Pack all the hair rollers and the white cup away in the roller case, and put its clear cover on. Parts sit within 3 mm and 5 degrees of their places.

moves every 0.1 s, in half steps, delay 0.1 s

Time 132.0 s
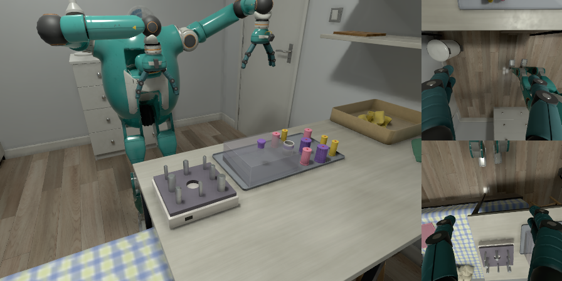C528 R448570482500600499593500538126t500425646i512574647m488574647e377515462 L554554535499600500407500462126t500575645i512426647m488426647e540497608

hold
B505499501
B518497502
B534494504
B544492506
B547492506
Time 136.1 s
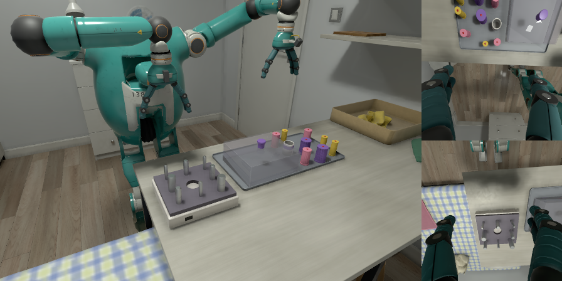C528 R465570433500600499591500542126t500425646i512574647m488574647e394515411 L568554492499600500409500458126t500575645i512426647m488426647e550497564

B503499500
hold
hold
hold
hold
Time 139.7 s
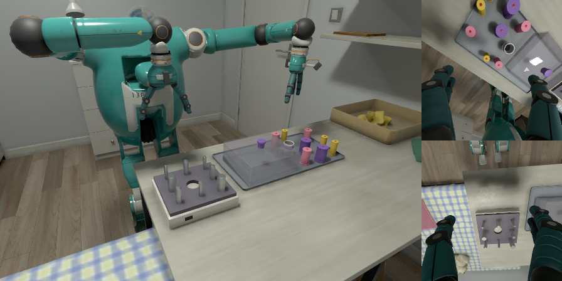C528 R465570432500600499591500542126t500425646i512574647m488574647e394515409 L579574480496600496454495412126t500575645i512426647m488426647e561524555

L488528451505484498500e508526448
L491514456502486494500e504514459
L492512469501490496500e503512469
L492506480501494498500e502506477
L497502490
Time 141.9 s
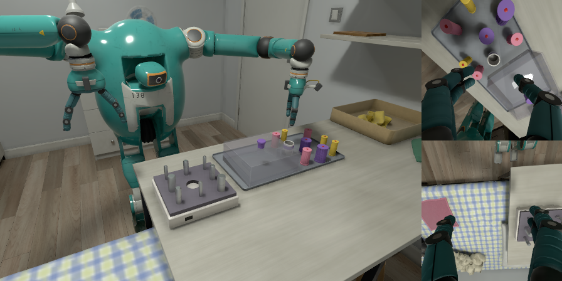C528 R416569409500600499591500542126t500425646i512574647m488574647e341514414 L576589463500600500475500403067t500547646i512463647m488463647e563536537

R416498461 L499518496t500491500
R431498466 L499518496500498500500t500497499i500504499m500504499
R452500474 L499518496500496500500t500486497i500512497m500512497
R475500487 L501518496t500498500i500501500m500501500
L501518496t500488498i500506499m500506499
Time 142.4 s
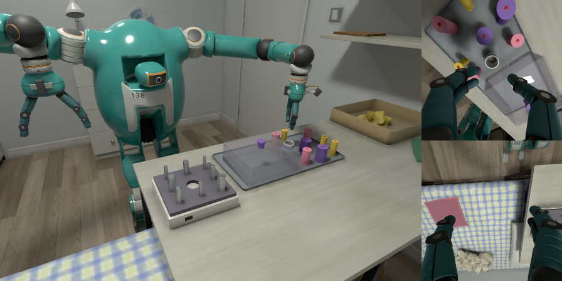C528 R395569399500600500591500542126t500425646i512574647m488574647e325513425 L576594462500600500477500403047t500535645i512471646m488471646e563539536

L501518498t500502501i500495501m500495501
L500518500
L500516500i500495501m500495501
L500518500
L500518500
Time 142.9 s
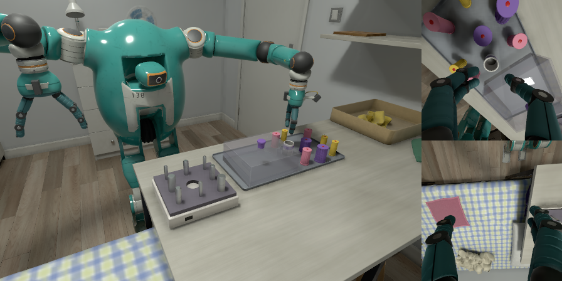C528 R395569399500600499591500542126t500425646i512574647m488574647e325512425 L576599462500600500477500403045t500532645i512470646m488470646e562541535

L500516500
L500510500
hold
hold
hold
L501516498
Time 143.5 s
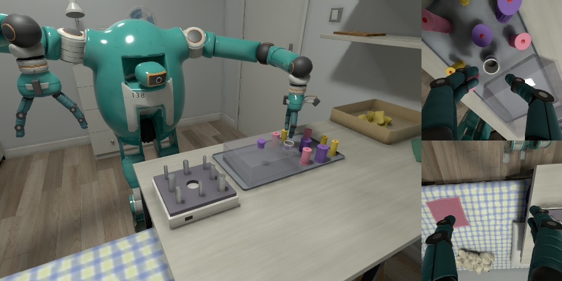C528 R395569399500600499591500542126t500425646i512574647m488574647e325512425 L576602462500600500477500403047t500533646i512469647m488469647e562542535

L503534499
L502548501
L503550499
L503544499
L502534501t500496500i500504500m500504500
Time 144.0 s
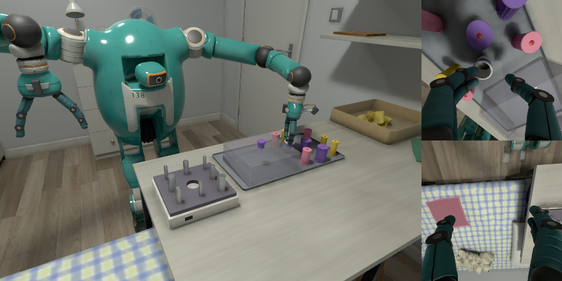C528 R395569399500600499591500542126t500425646i512574647m488574647e325512425 L577611462500600500477500403047t500533646i512469647m488469647e562546535

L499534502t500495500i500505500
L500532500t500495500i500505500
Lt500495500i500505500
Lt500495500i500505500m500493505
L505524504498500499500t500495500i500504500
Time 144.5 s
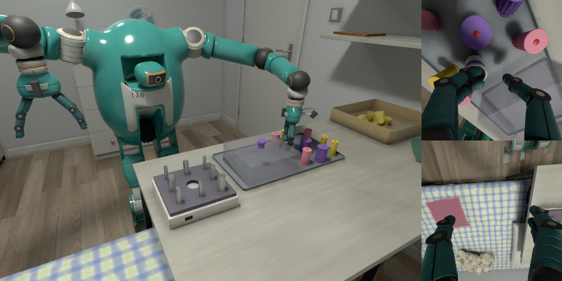C528 R394569399500600500591500542126t500425646i512574647m488574647e325513425 L576613461500600501477501403031t500527646i512477646m488481641e561548533

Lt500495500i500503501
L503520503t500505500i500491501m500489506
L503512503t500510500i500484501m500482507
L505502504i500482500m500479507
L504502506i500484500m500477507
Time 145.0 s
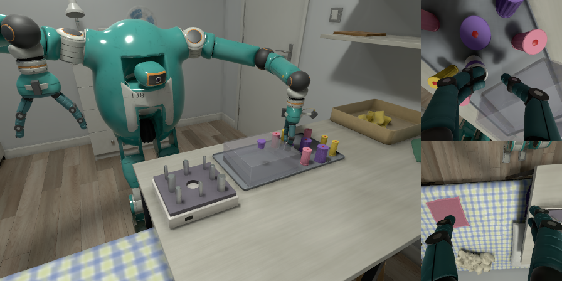C528 R394569399500600500591500542126t500425646i512574647m488574647e325513425 L576613461500600501478501403031t500527646i512477646m488481642e561548533

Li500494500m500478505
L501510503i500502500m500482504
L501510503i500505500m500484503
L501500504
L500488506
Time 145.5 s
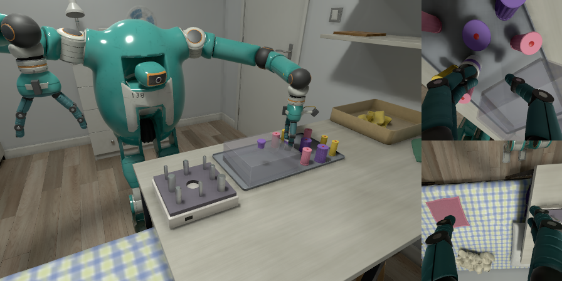C528 R394569399500600499591500542126t500425646i512574647m488574647e325512425 L577611461500600501477501403049t500532646i512466647m488467647e561547534

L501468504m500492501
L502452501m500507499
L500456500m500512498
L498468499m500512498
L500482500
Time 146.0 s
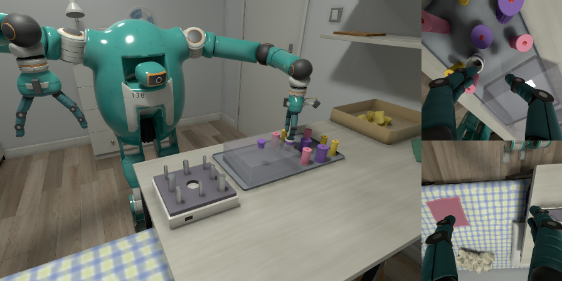C528 R395569399500600499591500542126t500425646i512574647m488574647e325512425 L577603462500600500477500403051t500532646i512468647m488462648e562543535

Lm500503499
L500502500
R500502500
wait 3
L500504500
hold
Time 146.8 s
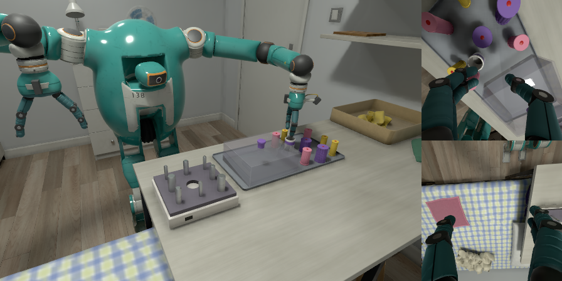C528 R395569399500600499591500542126t500425646i512574647m488574647e325512425 L577601462500600500477500403047t500532646i512468647m488469647e562541535

hold
hold
L502500507500510500500
L505500515500522500500
L508500518500528500500
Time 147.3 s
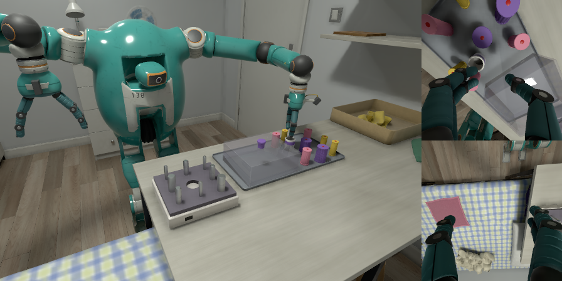C528 R395569399500600499591500542126t500425646i512574647m488574647e325512425 L577601463500600500472500404047t500532646i512468647m488469647e562541536

L508500518500530500500
L508502518500532500500
L508502518500532500500
L506504517500530500500
L506508517500530500500
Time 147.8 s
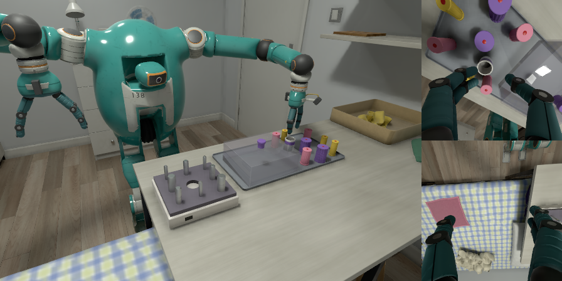C528 R395569399500600499591500542126t500425646i512574647m488574647e325512425 L580601468500600500445500416047t500532646i512468647m488469647e563539540

L507514515502526501500
L506520513500520500500
L502516507500510500500
L501506503
hold
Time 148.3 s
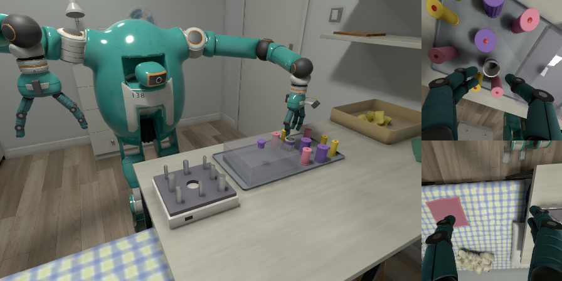C528 R395569399500600499591500542126t500425646i512574647m488574647e325512425 L581605471500600500431500427047t500532646i512468647m488469647e563539543

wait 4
L500498500
hold
hold
hold
L500514500
L500528500
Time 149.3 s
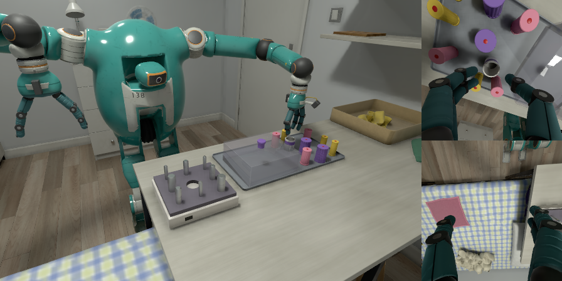C528 R395569399500600499591500542126t500425646i512574647m488574647e325512425 L581604471500600500431500427047t500532646i512468647m488469647e563539543

L498540499
L500542500
L500540500
L500530500t500496500i500504500m500504500
L500516500t500495500i500505500m500505500
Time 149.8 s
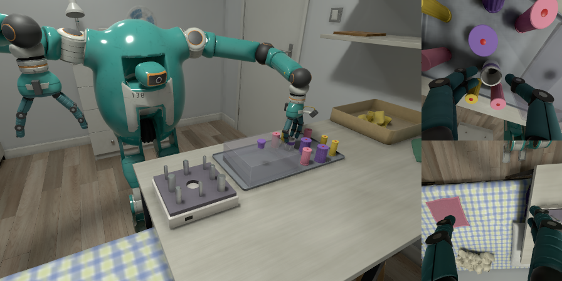C528 R395569399500600499591500542126t500425646i512574647m488574647e325512425 L581614471500600500431500427047t500532646i512468647m488469647e562544542

L500508500t500495500i500505500m500505500
Lt500495500i500505500m500505500
Lt500495500i500505500m500505500
Lt500495500i500505500m500505500
Lt500500499i500505500m500499500
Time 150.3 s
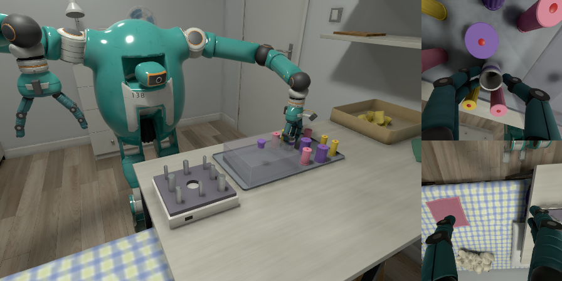C528 R395569399500600499591500542126t500425646i512574647m488574647e325512425 L581617471500600500431500427034t500526646i512475647m488475647e562545542

L500496500t500496498i500502499m500503499
L498478499t500491497i500505498m500506498
L496454499m500507498
L488428491500498500500
L476412483
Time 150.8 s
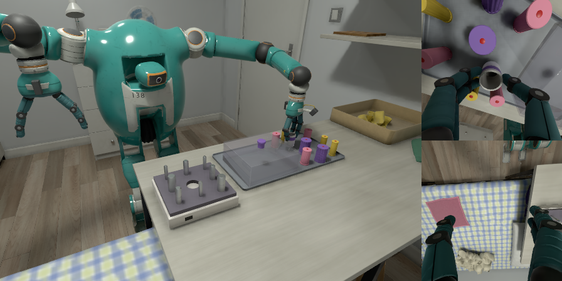C528 R395569399500600499591500542126t500425646i512574647m488574647e325512425 L580610471500600500432500427033t500525645i512476646m488475646e562542543

L462412471500496500500
L447424459500494500500
L434440448500492500500
L425458443502492501500
L420476439502492501500
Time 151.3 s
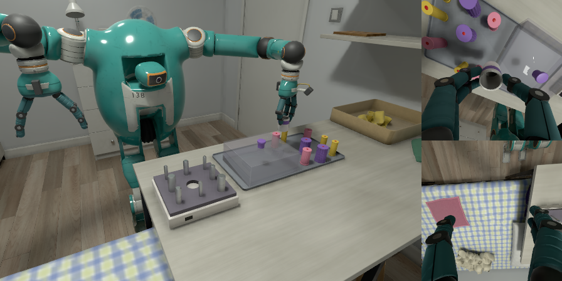C528 R395569399500600499591500542126t500425646i512574647m488574647e325512425 L566589460501600500436500423032t500525645i512476646m488475646e563537536

L417486436499492502500
L415494435499490502500
L415500435500490500500
L417500436500492500500e477502423
L415500435499492502500e473496424
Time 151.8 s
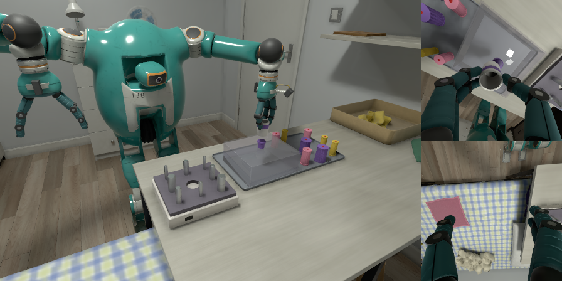C528 R395569399500600499591500542126t500425646i512574647m488574647e325512425 L543586442500600501442501418032t500525645i512476646m488475646e559541516

L417500436499492502500
L415502435499492502500e462498422
L417500436498490499500e460486424
L417500436498490499500e454490423
L417502436499492502500
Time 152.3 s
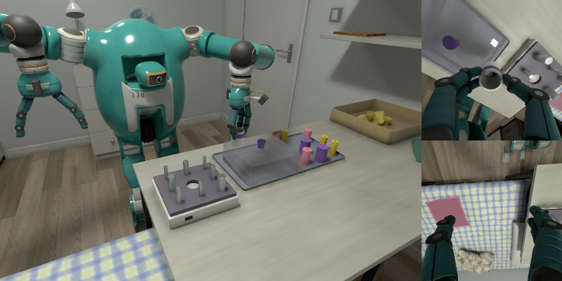C528 R395569399500600499591500542126t500425646i512574647m488574647e325512425 L520586424500600500450501414032t500525645i512476646m488475646e550539494

L415502435499492502500
L417504436500490500500
L418508438500490500500
L420514439498492499500
L427522443498494499500
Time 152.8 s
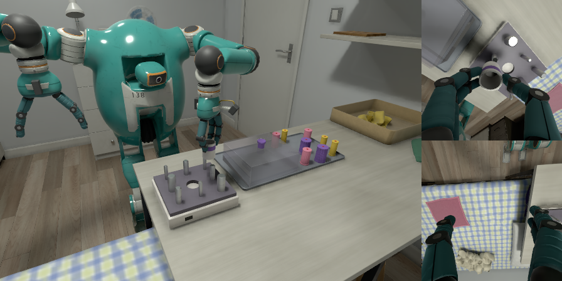C528 R395569399500600499591500542126t500425646i512574647m488574647e325512425 L497588406500600501457501410032t500525645i512476646m488475646e532539474

L447530459500494500500
L470532476t500492498i500506498m500507498
L486522491t500491498i500507498m500508498
L497508497497500501500
Li500506499
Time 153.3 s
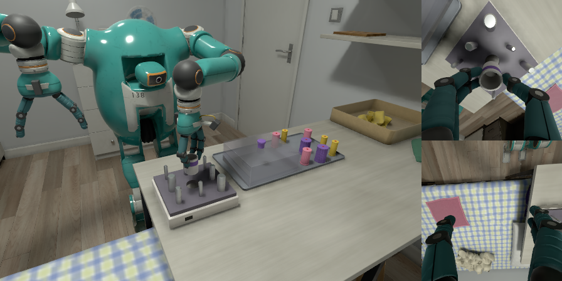C528 R395569399500600499591500542126t500425646i512574647m488574647e325512425 L486594399500600501460501408032t500525645i512476646m488475646e518541466

hold
L500502500
L503516497
L506534496502500501500
L505542498i500507498
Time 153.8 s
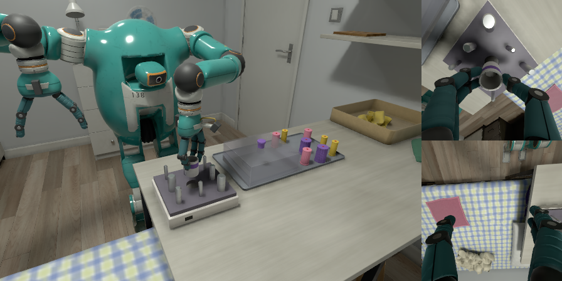C528 R395569399500600499591500542126t500425646i512574647m488574647e325512425 L487597398500600500460500408032t500525645i512476646m488475646e518542466

L503542499t500490497
L500534500
L498524499m500508498
L500520500
L500518500
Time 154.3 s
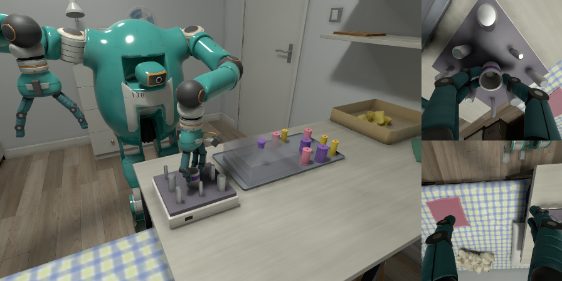C528 R395569399500600499591500542126t500425646i512574647m488574647e325512425 L487606398500600501460501408032t500525645i512476646m488475646e517546466

L499514502i500508498
Lt500490497m500508498
hold
hold
hold
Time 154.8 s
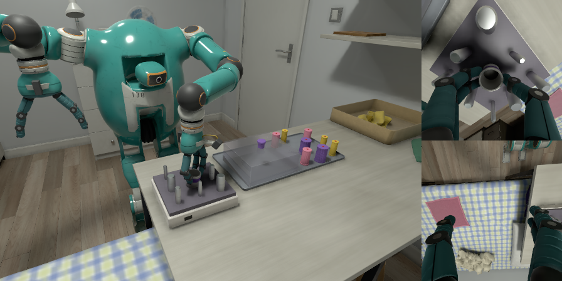C528 R395569399500600500591500542126t500425646i512574647m488574647e325512425 L488608398500600500460500408032t500525645i512476646m488476646e517547466

hold
hold
L497502501499500497500
L497498501498500493500
L497498501495500490500
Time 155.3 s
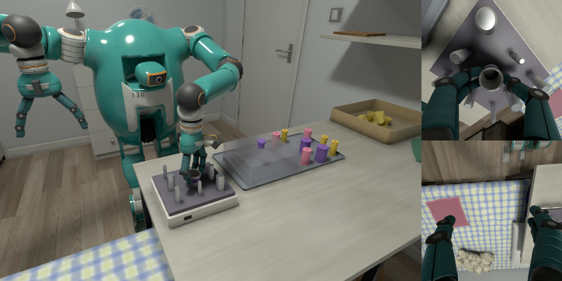C528 R395569399500600500591500542126t500425646i512574647m488574647e325512425 L487608398501600500460500408032t500525645i512476646m488476646e517547466

L495498502492500486500
L495500502493500485500
L496502501494500483500
L496502501494500487500
L497504501497500490500
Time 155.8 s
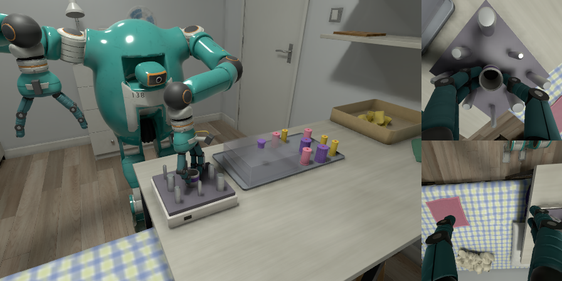C528 R395569399500600499591500542126t500425646i512574647m488574647e325512425 L486608398514599494460500408032t500525645i512476646m488476646e517546466

L500504500
L500506500
L502506501
L502506501
hold
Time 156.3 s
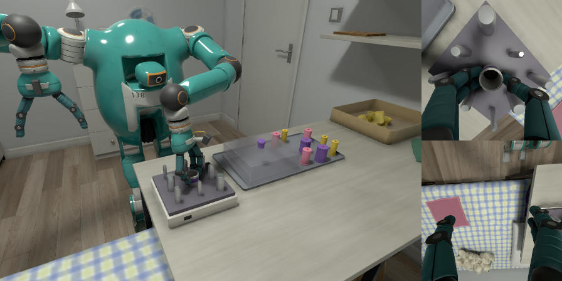C528 R395569399500600499591500542126t500425646i512574647m488574647e325512425 L486608398517598493460500408032t500525645i512476646m488476646e516546466

hold
L500502500t500495499i500504499m500504500
Lt500499500i500501500m500500501
L500500500t500501500i500498500m500499500
L502496501t500503500i500497500m500498500
L504480501t500504500i500496500m500496500
L511460504t500499500i500501500m500500499
L538450512499504502500t500500499i500501500
L570452519501506503500t500499500i500501500m500501500e557482530
